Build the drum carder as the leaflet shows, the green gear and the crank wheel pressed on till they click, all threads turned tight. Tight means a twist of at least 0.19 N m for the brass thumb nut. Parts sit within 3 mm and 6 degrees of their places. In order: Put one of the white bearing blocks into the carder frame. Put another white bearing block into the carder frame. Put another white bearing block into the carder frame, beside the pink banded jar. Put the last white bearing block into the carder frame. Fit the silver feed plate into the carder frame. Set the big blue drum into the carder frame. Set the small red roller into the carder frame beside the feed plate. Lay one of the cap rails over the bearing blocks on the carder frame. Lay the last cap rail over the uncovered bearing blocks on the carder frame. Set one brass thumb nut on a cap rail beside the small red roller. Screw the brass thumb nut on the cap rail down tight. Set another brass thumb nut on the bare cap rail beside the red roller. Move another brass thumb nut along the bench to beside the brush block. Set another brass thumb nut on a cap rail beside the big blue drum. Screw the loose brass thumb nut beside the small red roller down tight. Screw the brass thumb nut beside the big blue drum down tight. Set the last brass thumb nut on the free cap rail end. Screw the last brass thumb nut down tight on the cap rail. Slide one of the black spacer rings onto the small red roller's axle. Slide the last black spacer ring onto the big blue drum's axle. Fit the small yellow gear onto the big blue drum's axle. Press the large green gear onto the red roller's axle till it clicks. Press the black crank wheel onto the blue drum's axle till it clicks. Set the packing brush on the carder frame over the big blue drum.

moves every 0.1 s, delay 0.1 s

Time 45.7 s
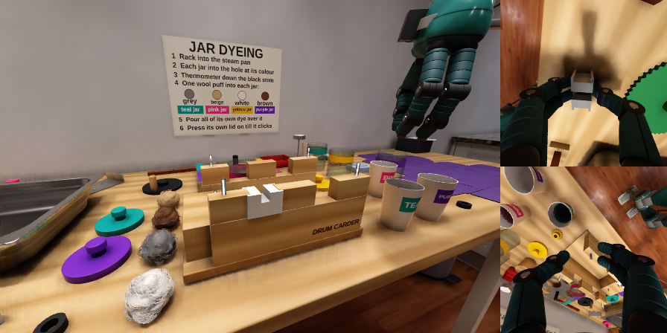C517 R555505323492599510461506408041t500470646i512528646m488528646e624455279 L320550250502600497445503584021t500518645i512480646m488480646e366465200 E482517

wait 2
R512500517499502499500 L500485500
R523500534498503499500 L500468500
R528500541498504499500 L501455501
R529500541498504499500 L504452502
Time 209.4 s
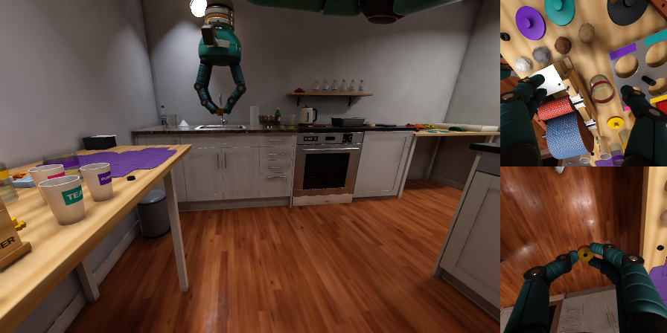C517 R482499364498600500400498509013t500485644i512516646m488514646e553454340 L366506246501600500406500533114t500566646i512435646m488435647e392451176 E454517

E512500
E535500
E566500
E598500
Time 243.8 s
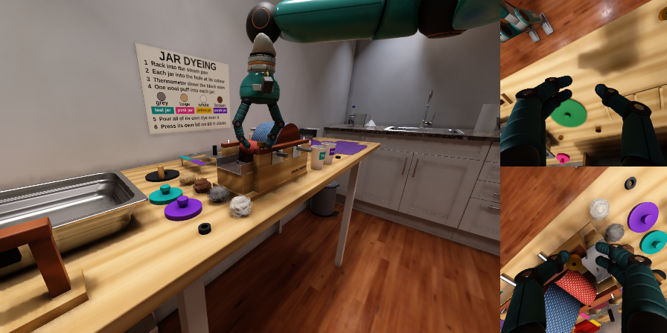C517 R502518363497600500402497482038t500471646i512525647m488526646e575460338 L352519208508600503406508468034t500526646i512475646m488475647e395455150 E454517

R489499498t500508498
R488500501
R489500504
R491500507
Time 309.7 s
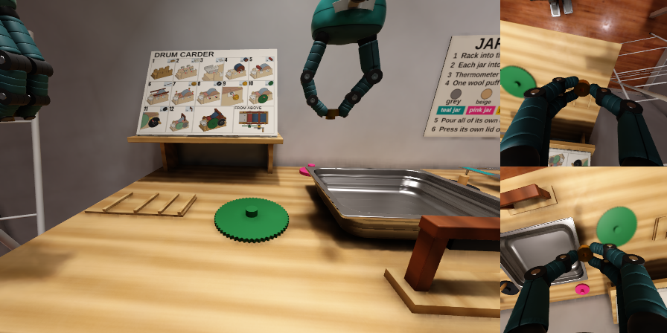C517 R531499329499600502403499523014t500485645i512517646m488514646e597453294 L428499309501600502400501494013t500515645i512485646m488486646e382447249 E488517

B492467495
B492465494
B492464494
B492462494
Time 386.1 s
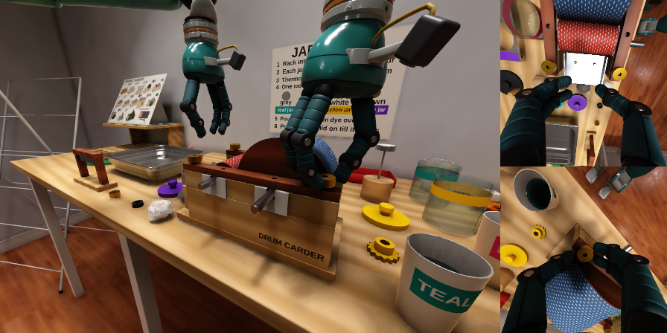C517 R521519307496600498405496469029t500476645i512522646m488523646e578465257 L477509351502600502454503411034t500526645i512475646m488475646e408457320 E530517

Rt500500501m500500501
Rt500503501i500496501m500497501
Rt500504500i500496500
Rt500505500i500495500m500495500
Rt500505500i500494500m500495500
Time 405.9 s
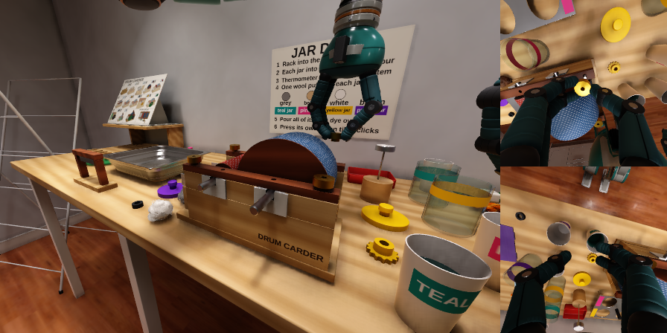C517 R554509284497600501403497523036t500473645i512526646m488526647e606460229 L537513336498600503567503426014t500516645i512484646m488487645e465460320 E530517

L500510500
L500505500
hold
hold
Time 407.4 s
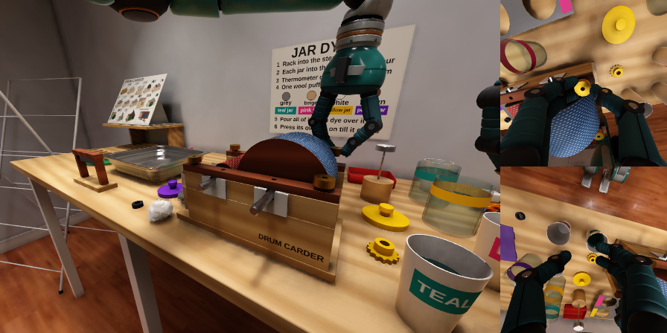C517 R554509284497600501403497523036t500473645i512526646m488526647e606460229 L537515335498600506567506426014t500516645i512484646m488487645e464461321 E530517

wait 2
L500504500
L500507500
L500508500
L499506500500503500500
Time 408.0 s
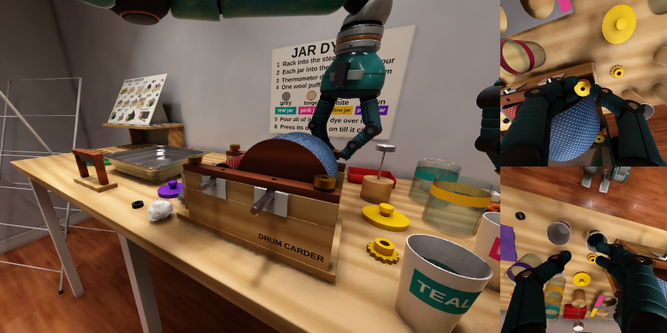C517 R554509284497600501403497523036t500473645i512526646m488526647e606460229 L537518335498600506567506426014t500516645i512485646m488487645e464462321 E530517

L499503500500516500500
L499501500500528500500
L499501500500522500500
L500501500
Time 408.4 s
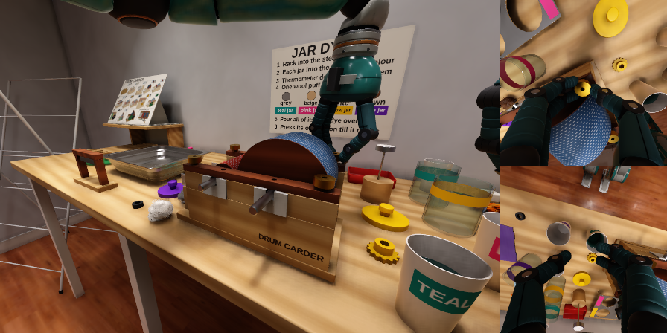C517 R554509284497600501403497523036t500473645i512526646m488526647e606460229 L537518335500600506543506410014t500516645i512485646m488487645e463463321 E530517

hold
hold
Lt500491496i500510496m500506498
Lt500501500i500501500m500501500
Lt500502500i500499500m500499500
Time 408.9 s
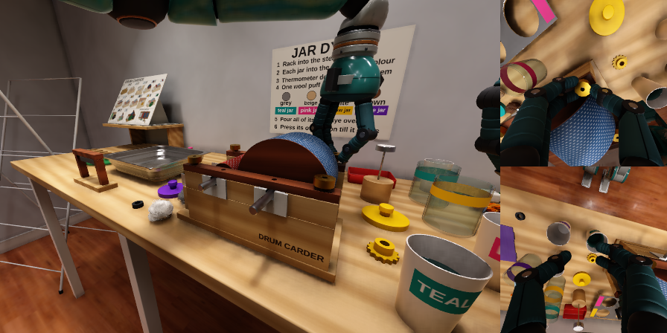C517 R554509284497600501403497523036t500473645i512526646m488526647e606460229 L537518335500600506542506410014t500517645i512484646m488487646e463463321 E530517

Lt500502500i500497500m500497500
Lt500503500i500497500m500496500
Lt500507500i500492500m500491500
Lm500491501
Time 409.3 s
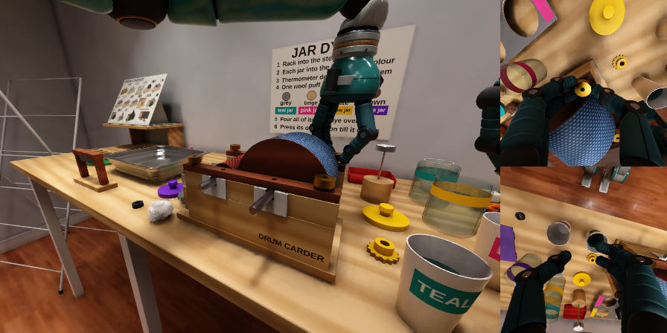C517 R554509284497600501403497523036t500473645i512526646m488526647e606460229 L537518335500600506542506410023t500521645i512480647m488482646e463463321 E530517

Lt500505501
Li500498500
hold
hold
hold
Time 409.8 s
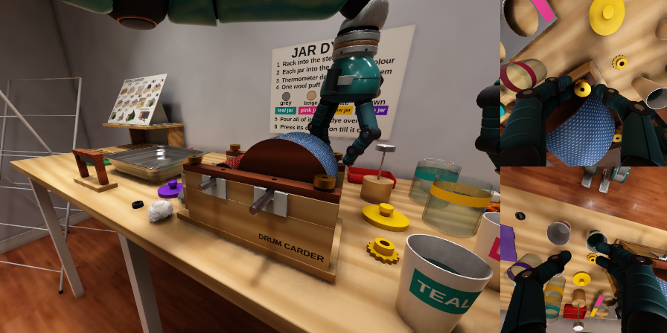C517 R554509284497600501403497523036t500473645i512526646m488526647e606460229 L537518335500600506542506410034t500526646i512475647m488475647e463463321 E530517

L511499510
L519499521
L509500529
L491500532
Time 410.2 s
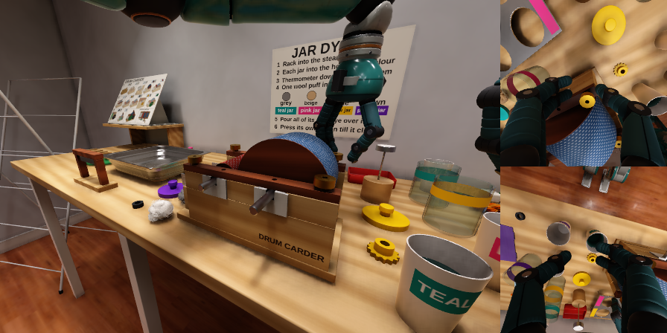C517 R554509284497600501403496523036t500473645i512526646m488526647e606460229 L540518345499600506542506410034t500526646i512475647m488475647e469463319 E530517

L475500520
L469500503
L480500494
L496500492
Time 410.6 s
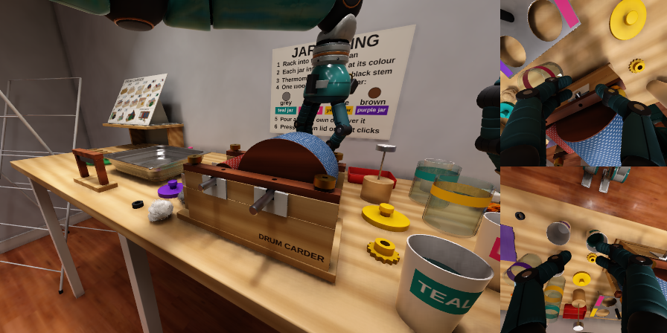C517 R554509284497600501403497523036t500473645i512526646m488526647e606460229 L531518347500600507543506410033t500525645i512475647m488475647e460463322 E530517

L507500495
L510501498
L512501499t500505501
L512501497t500506501
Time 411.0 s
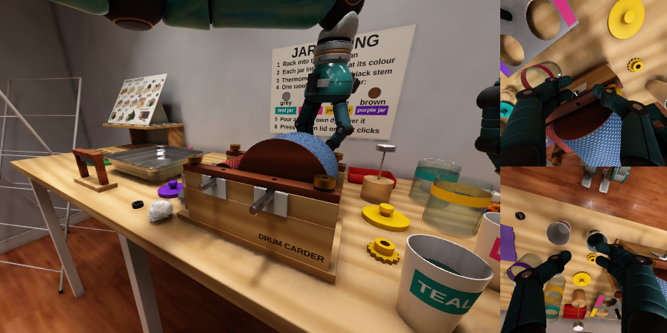C517 R554509284497600501403497523036t500473645i512526646m488526647e606460229 L535518346500600506543506410030t500522645i512475647m488475647e463463321 E530517

L511500494t500507501
L509500491t500508501
L507501489t500509502
L504501488t500510502
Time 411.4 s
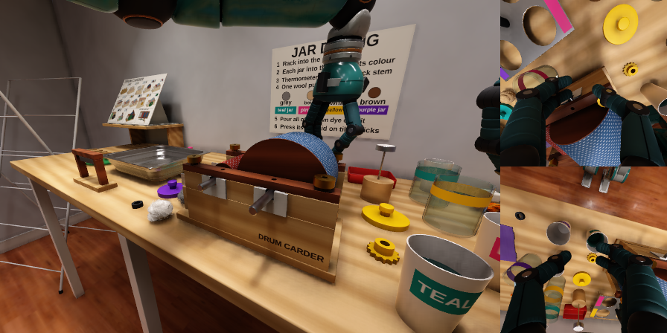C517 R554509284497600501403497523036t500473645i512526646m488526647e606460229 L537518344500600507543506410030t500522644i512475647m488475647e465463320 E530517

L501501488t500510502
L498501489t500508501
L495500491
L494500493t500501500
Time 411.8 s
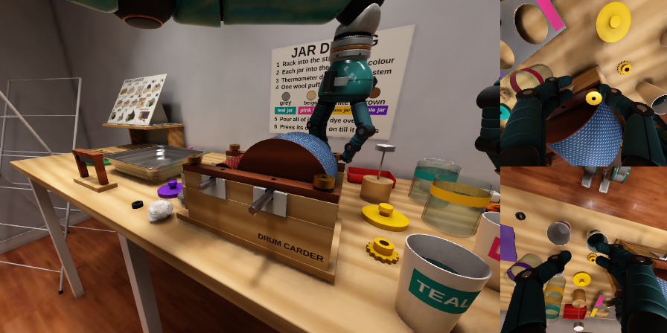C517 R554509284497600501403496523036t500473645i512526646m488526647e606460229 L537518340500600507543506410040t500532646i512475647m488475647e464463321 E530517

L494500495t500499500
L495500495t500497500
L499500492t500496500
L504500490t500495500
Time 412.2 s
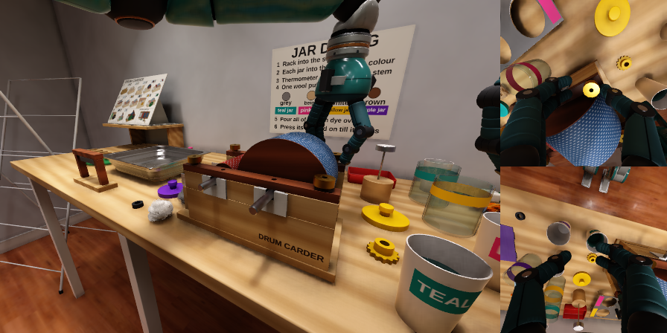C517 R554509284497600501403497523036t500473645i512526646m488526647e606460229 L536518337500600506543506410038t500530646i512475647m488475647e462463322 E530517

L515500501t500496500
L521500517t500497499
L510501529
L491500532
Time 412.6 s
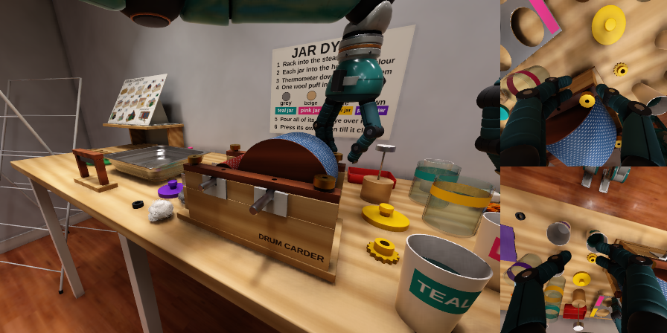C517 R554509284497600501403496523036t500473645i512526646m488526647e606460229 L540518345499600506542506410034t500526645i512475647m488475647e469463319 E530517

L475499520
L469500503
L480501494
L497500493
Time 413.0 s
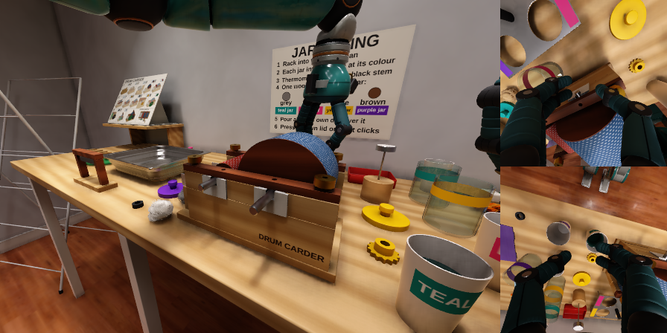C517 R554509284497600501403497523036t500473645i512526646m488526647e606460229 L531518347500600507543506410033t500525645i512475647m488475647e460463322 E530517

L507500496
L511500498t500502501
L512500498t500504502
L512500497t500506502
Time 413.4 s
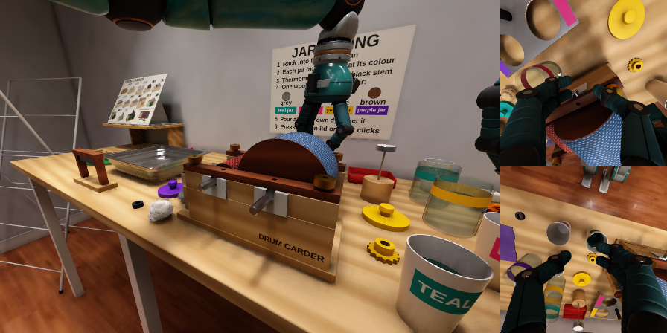C517 R554509284497600501403497523036t500473645i512526646m488526647e606460229 L535518346500600506543506410029t500521645i512475647m488475647e463463321 E530517

L511500494t500507502
L509501492t500508502
L507501490t500509502
L504501488t500510502
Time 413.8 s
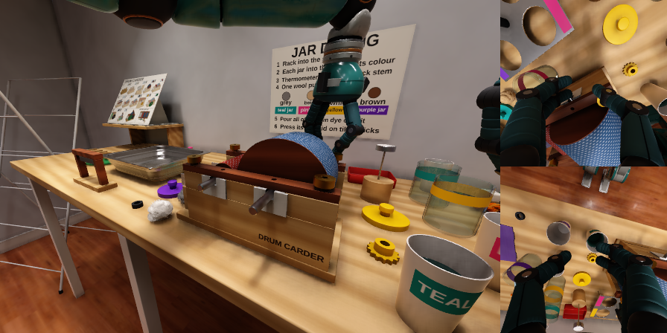C517 R554509284497600501403497523036t500473645i512526646m488526647e606460229 L537518344500600507543506410031t500523645i512475647m488475647e466463320 E530517

L501501488500501500500t500510501
L498500489
L495500491
L494500493t500500499
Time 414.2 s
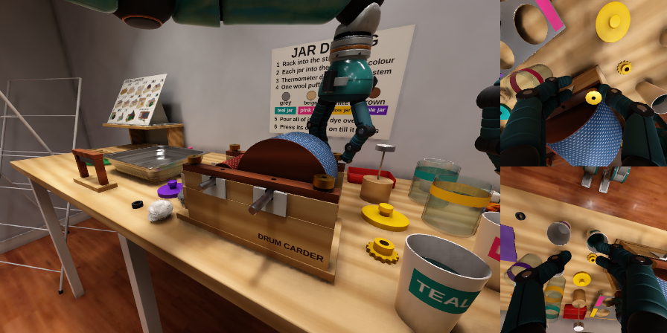C517 R554509284497600501403497523036t500473645i512526646m488526647e606460229 L537518340500600507542506410040t500532646i512475647m488475647e464463321 E530517

L495500495t500496500
L495500495t500495500
L498500492t500494500
L503500491t500494499
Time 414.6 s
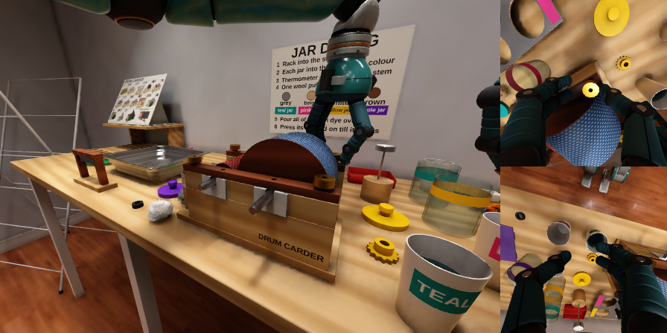C517 R554509284497600501403496523036t500473645i512526646m488526647e606460229 L535518337500600507542506410037t500529646i512475647m488475647e462463322 E530517

L515500502
L521500517t500499500
L510500529
L492500532
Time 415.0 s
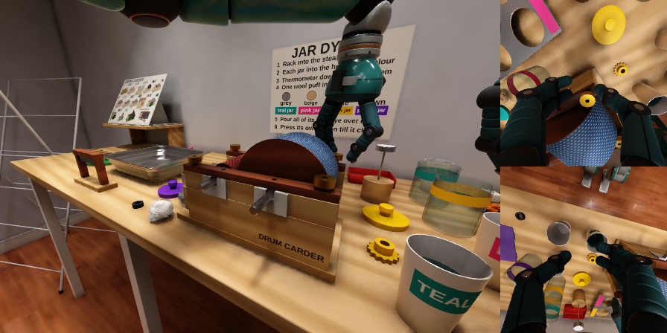C517 R554509284497600501403496523036t500473645i512526646m488526647e606460229 L540518345500600506542506410034t500526646i512475647m488475647e469463319 E530517

L475500520
L469501503
L480500494
L497500492
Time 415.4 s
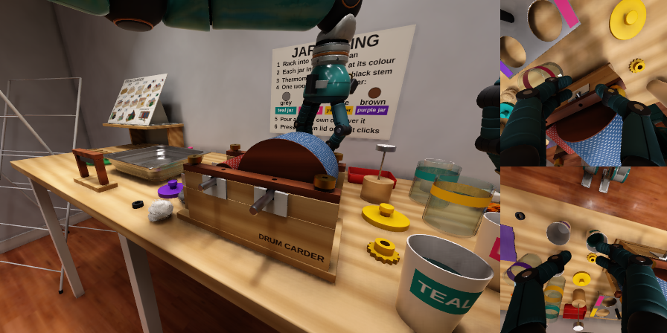C517 R554509284497600501403497523036t500473645i512526646m488526647e606460229 L531518347500600507542506409034t500526646i512475647m488475647e460463322 E530517

L507500496
L511500499t500502500
L512500499t500505500
L511501497
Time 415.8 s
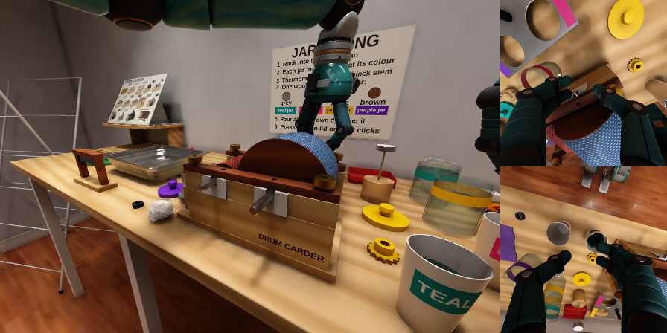C517 R554509284497600501403497523036t500473645i512526646m488526647e606460229 L534518346500600506542506410030t500522645i512475647m488475647e463463321 E530517

L510500494t500507501
L509500492t500508502
L507500490t500509502
L504501488t500510502
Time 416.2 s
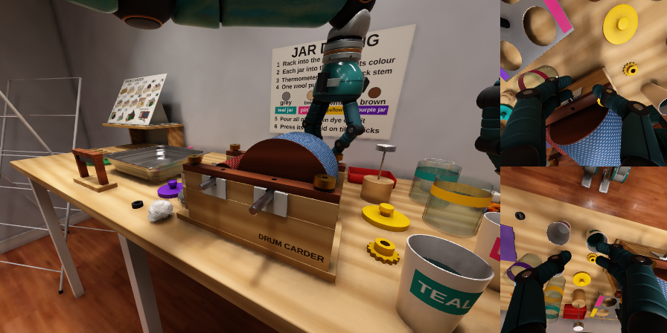C517 R554509284497600501403497523036t500473645i512526646m488526647e606460229 L538518344500600507543506410031t500523644i512475647m488475647e465463320 E530517

L501501487t500510502
L498501488
L495500491t500505501
L494500493t500501501
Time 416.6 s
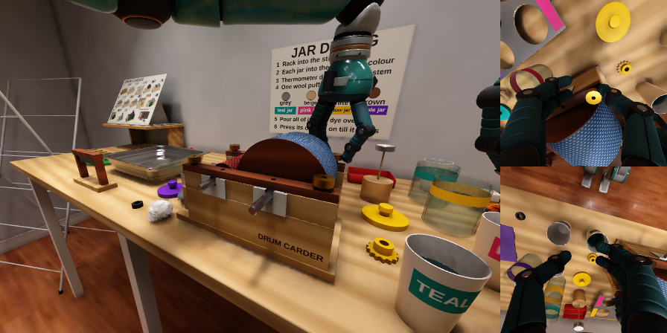C517 R554509284497600501403496523036t500473645i512526646m488526647e606460229 L537518340500600507542506410040t500532646i512475647m488475647e464463321 E530517

L495500495t500499500
L495501495t500496500
L498500492t500494499
L502500489t500494499
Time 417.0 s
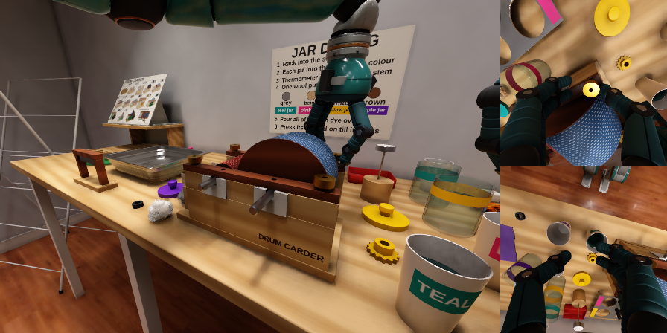C517 R554509284497600501403497523036t500473645i512526646m488526647e606460229 L535518337500600507542506410038t500530646i512475647m488475647e462463322 E530517

L503499492
hold
hold
L500501500
L502501501
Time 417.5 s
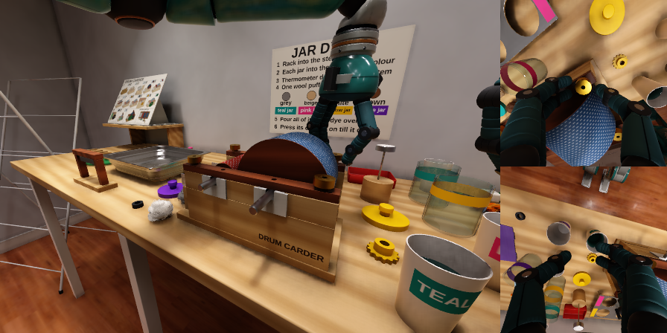C517 R554509284497600501403497523036t500473645i512526646m488526647e606460229 L536518335500600506542506409034t500526646i512475647m488475647e462463322 E530517

L512501510
L520500520
L509501529
L491501532
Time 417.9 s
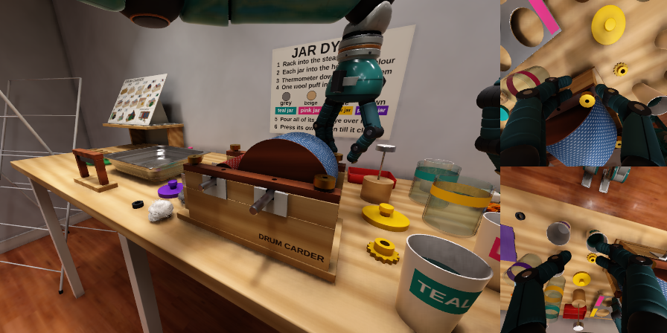C517 R554509284497600501403496523036t500473645i512526646m488526647e606460229 L540518345500600506542506409034t500526646i512475647m488475647e469463319 E530517

L475500520
L470500503
L481500494
L497500493
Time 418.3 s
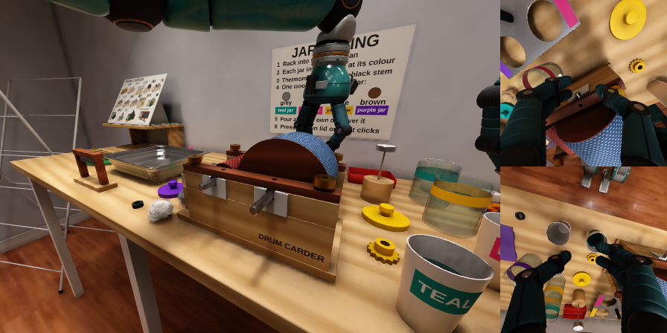C517 R554509284497600501403497523036t500473645i512526646m488526647e606460229 L531518347500600507542506410033t500525645i512475647m488475647e460463322 E530517

L507500496
L510500498t500503500
L511500498t500505501
L512500497t500506501
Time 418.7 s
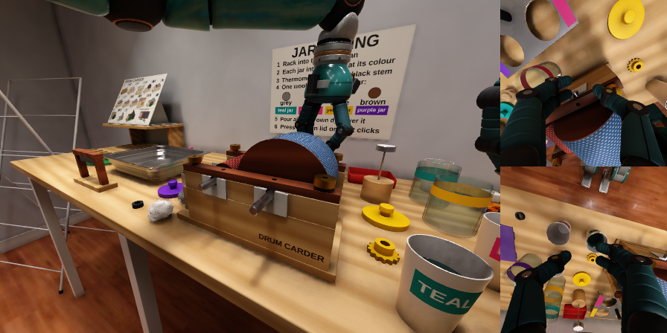C517 R554509284497600501403497523036t500473645i512526646m488526647e606460229 L534518346500600507542506410029t500521644i512475647m488475647e462463322 E530517

L511500494t500508502
L509501492t500508502
L507501490t500509502
L504501488t500510502
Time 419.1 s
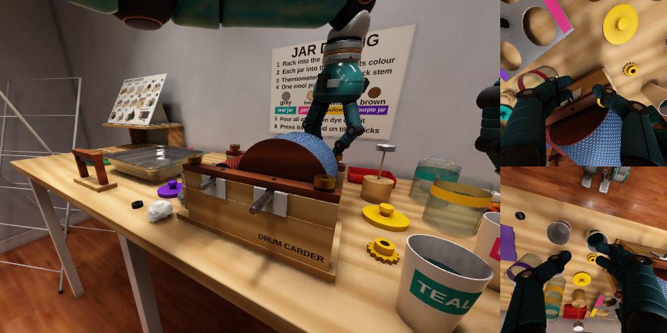C517 R554509284497600501403497523036t500473645i512526646m488526647e606460229 L537518344500600507543506410030t500523645i512475647m488475647e465463320 E530517

L501500488t500510502
L498500489
L495500491
L494500493
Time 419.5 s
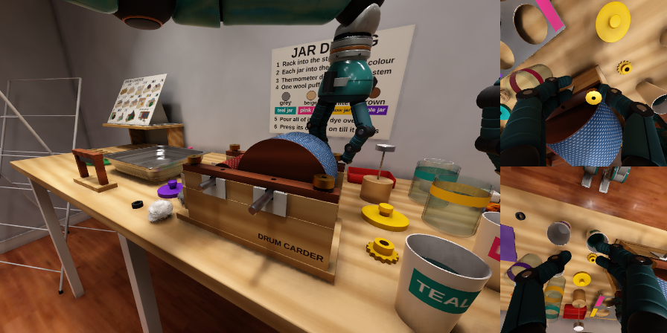C517 R554509284497600501403496523036t500473645i512526646m488526647e606460229 L537518340500600507542506410040t500532647i512475647m488475647e464463321 E530517

L495500495t500497500
L495500495t500495499
L498500492t500494499
L504500491t500494499
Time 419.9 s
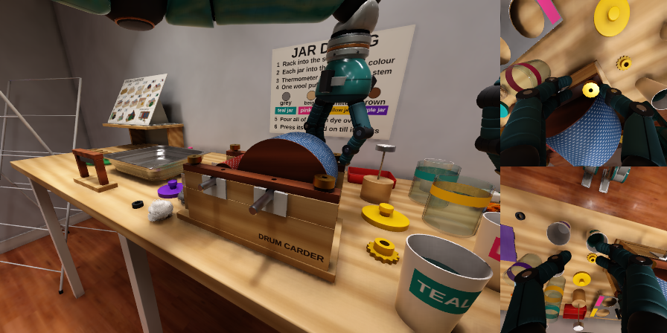C517 R554509284497600501403497523036t500473645i512526646m488526647e606460229 L535518337500600507542506410037t500529646i512475647m488475647e462463322 E530517

L515500502
L521500517
L510500528
L492500532t500501500
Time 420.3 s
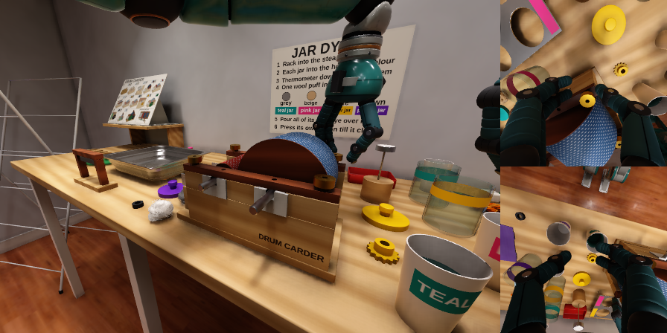C517 R554509284497600501403496523036t500473645i512526646m488526647e606460229 L540518345500600506542506409034t500526646i512475647m488475647e469463319 E530517

L475500520
L469501504
L480500494
L497499492
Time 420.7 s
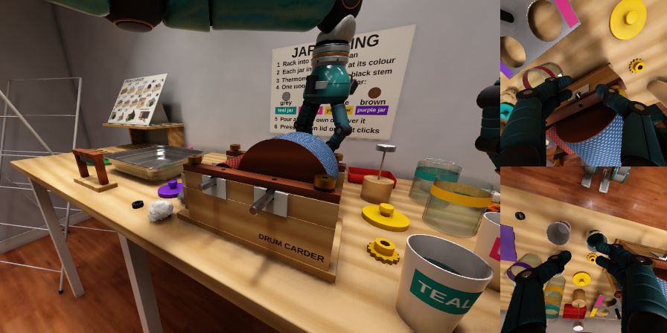C517 R554509284497600501403497523036t500473645i512526646m488526647e606460229 L531518347500600507542506410034t500526646i512475647m488475647e460463322 E530517

L507500495t500500499
L511501498t500502500
L512500499t500505501
L511500497t500506502
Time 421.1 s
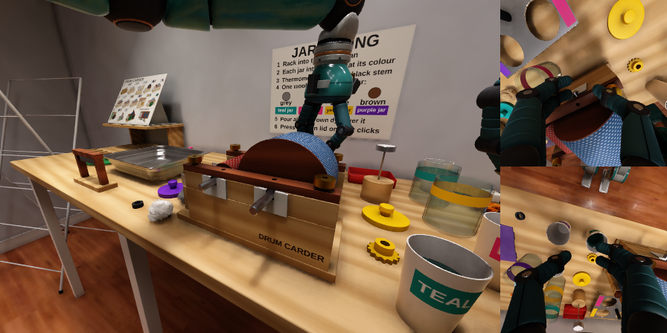C517 R554509284497600501403497523036t500473645i512526646m488526647e606460229 L535518346500600506542506410030t500522644i512475647m488475647e463463321 E530517

L510500494t500507502
L509501492t500508502
L507501490t500509502
L505501488t500510503
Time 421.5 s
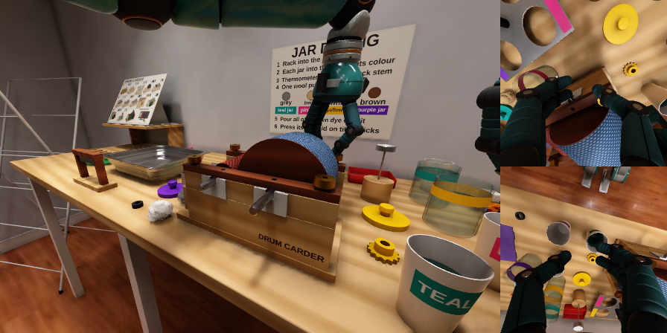C517 R554509284497600501403497523036t500473645i512526646m488526647e606460229 L538518344500600507543506410030t500522644i512475647m488475647e465463320 E530517

L502501487t500511503
L498501488t500510502
L495500491
L494500494t500501500
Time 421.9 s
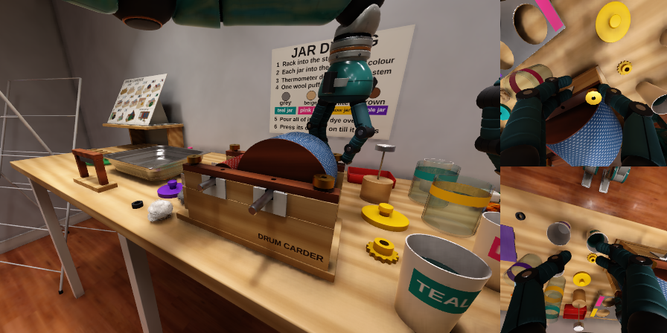C517 R554509284497600501403496523036t500473645i512526646m488526647e606460229 L537518340500600507542506410041t500533647i512475647m488475647e464463321 E530517

L495500495t500496499
L495500495t500494499
L498500492t500493498
L503500491t500493498
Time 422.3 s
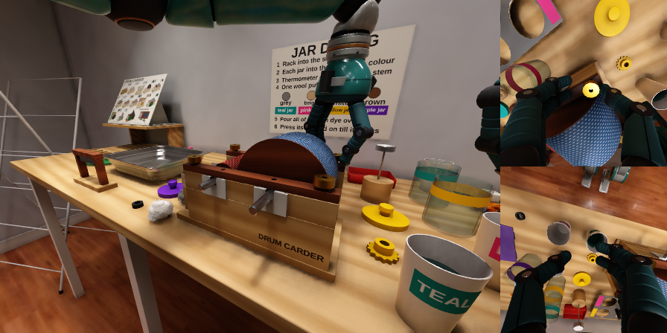C517 R554509284497600501403496523036t500473645i512526646m488526647e606460229 L535518337500600507542506410037t500529646i512475647m488475647e462463322 E530517

L514500501t500495499
L521500516t500499500
L511500529
L492500532
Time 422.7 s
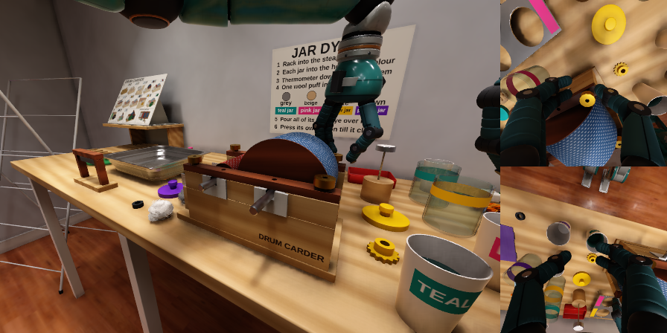C517 R554509284497600501403496523036t500473645i512526646m488526647e606460229 L540518345500600506542506410033t500525645i512475647m488475647e469463319 E530517

L475500520
L469500504
L481500494
L497500492
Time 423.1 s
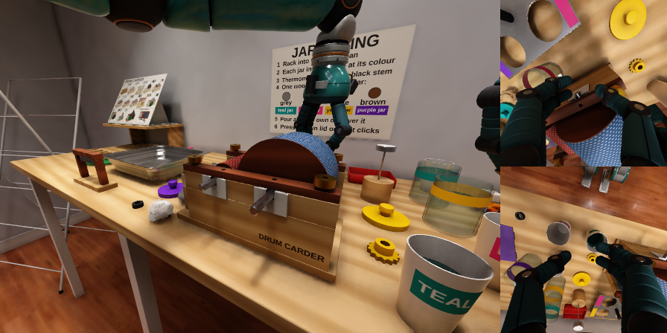C517 R554509284497600501403497523036t500473645i512526646m488526647e606460229 L531518347500600507542506410033t500525645i512475647m488475647e460463322 E530517

L507501496
L510500499t500503501
L511500499t500505501
L512500497t500506502
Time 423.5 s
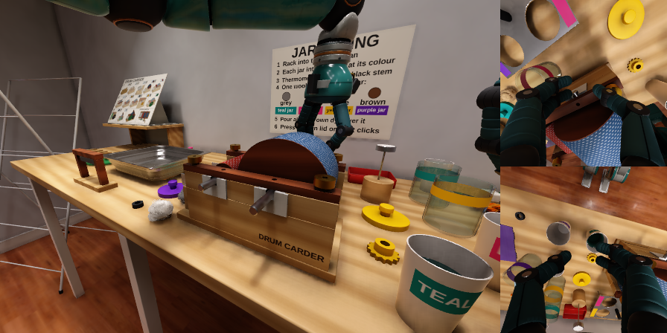C517 R554509284497600501403497523036t500473645i512526646m488526647e606460229 L534518346500600507542506410030t500522644i512475647m488475647e463463322 E530517

L511501494t500507502
L509501492
L506501490t500509502
L504501488
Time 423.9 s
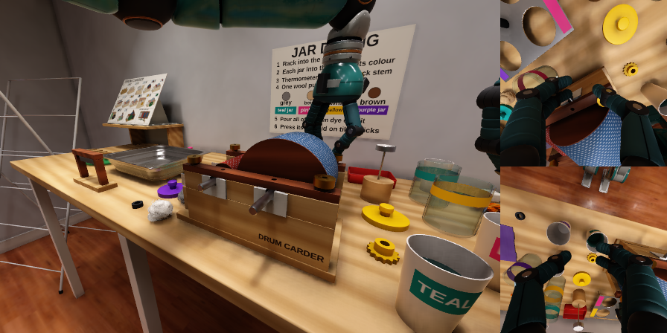C517 R554509284497600501403497523036t500473645i512526646m488526647e606460229 L537518344500600507543506410030t500522645i512475647m488475647e465463320 E530517

L501500487t500510502
L498500488t500509501
L495500491
L494500493t500502500
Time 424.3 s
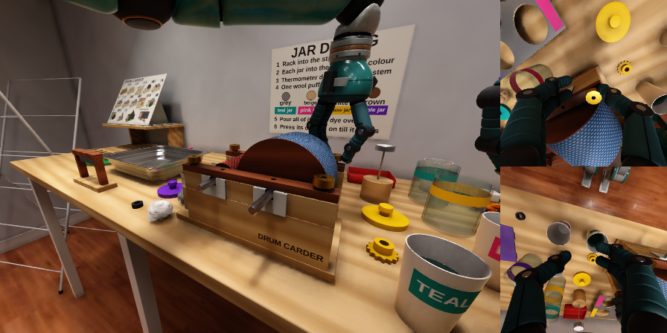C517 R554509284497600501403496523036t500473645i512526646m488526647e606460229 L537518340500600507542506410040t500533647i512475647m488475647e464463321 E530517

L495500495t500499500
L495500495t500495499
L498500492t500494499
L502500489t500494499e500496500
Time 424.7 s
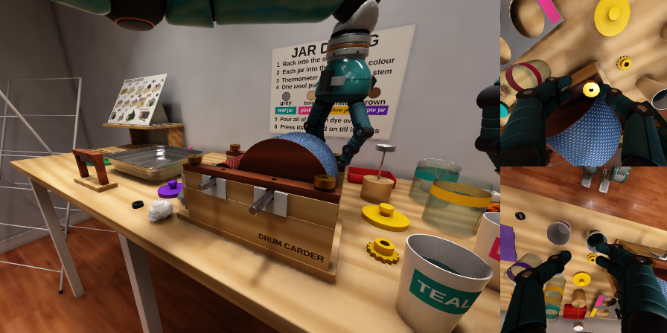C517 R554509284497600501403497523036t500473645i512526646m488526647e606460229 L536518337500600507542506410037t500529646i512475647m488475647e462463322 E530517

L503500492
hold
hold
hold
L512501510
